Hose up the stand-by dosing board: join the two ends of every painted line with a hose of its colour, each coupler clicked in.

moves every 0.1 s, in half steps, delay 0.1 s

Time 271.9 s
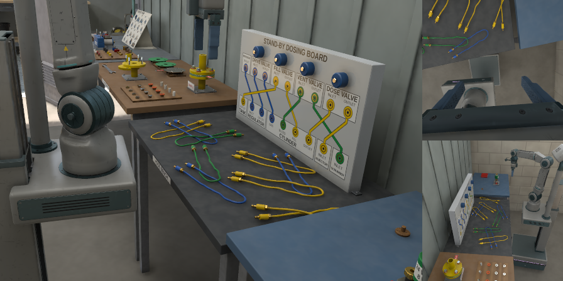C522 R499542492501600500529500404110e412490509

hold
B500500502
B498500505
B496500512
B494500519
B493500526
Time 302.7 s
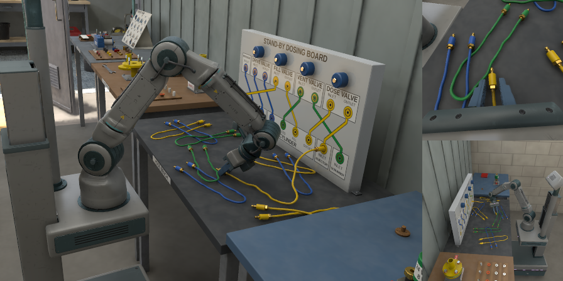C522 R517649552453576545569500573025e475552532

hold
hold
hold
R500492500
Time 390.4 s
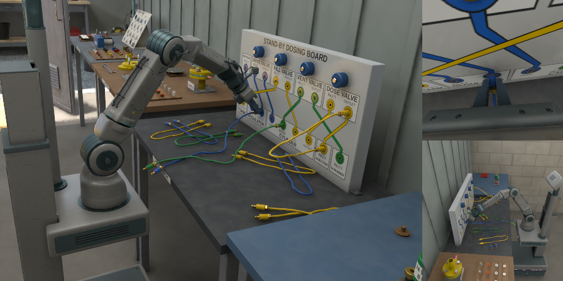C522 R554625649560576524536501407013e467553569

hold
R495500497498500502511
hold
R498500498
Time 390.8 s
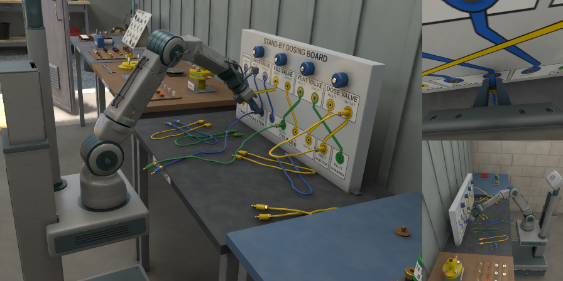C522 R554626649560576524537500407024e467553569

hold
R486488492500496500500
R459462479500486500500
R437444465502476502500
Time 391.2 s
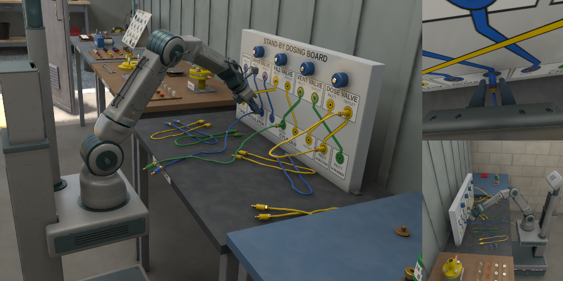C522 R553625648559577524537500407024e466552568

R425444457503468504500
R424460453503464507500
R428472452504460511500e462470414
R434480451505458513500e471480418
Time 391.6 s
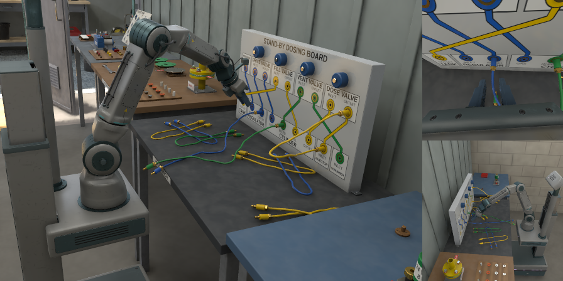C522 R537614639550578538558503418024e454542550

R436484453505458513500
R435488455504460511500
R437492459504460511500e471490453
R442498460502458512500
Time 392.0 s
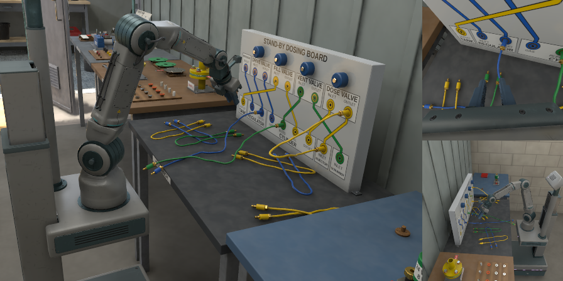C522 R524612630531580552577510437024e447539537

R446502463502458512500
R450508462500458512500
R453512464500458510500
R453516466500458510500
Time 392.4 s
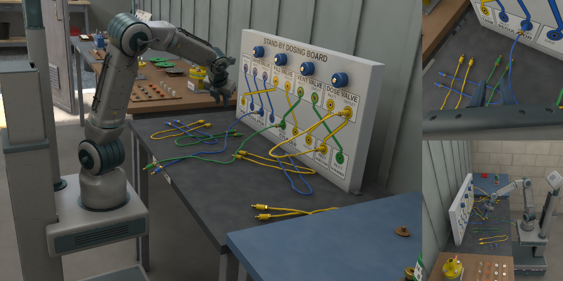C522 R514612624513581558589516458024e447539531

R455520468499458508500
R460524469498458509500
R462526470498458509500
R462528472496458509500
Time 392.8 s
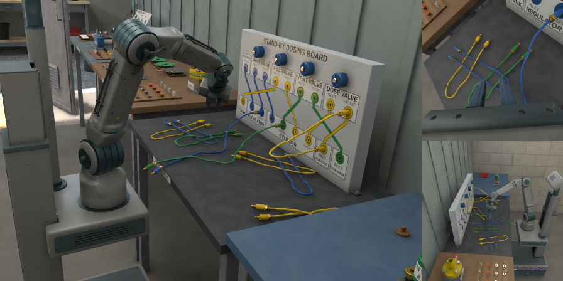C522 R506616617491581557597521485024e454543522

R464530472495458507500
R465532474495458505500
R465532474497460505500
R462532472495460505500
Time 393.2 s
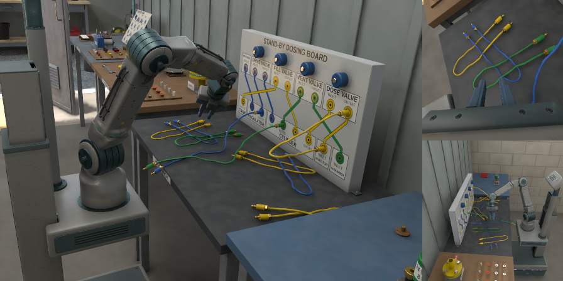C522 R498622612471582550596525513024e463548517

R462530470495460505500
R462528470493458505500
R462524470493458505500
R460522469493458505500
